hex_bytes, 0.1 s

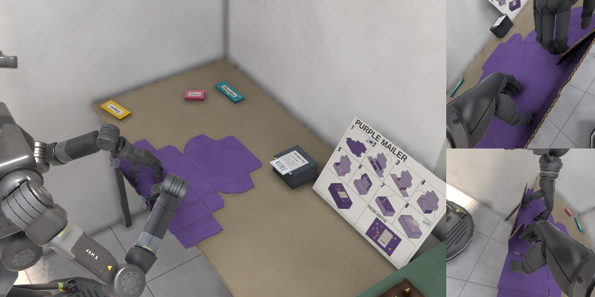R -206 1346 1192, 0 100 0, -44 0 90, 56, tips 15 11 124, 21 82 125, 4 83 125, -12 84 122, -28 85 109. L -277 1369 1358, 1 100 0, -99 1 -14, 58, tips 15 -10 125, 21 -83 125, 4 -83 125, -12 -83 122, -27 -86 109. Base. Camera 2166, 0 67 74, 100 0 0

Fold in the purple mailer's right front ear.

82581180780F7F88186728008008008008008008008008008008008008008008008018087FC8008008006587F47F8801800800800800800800800800800800800800800800800
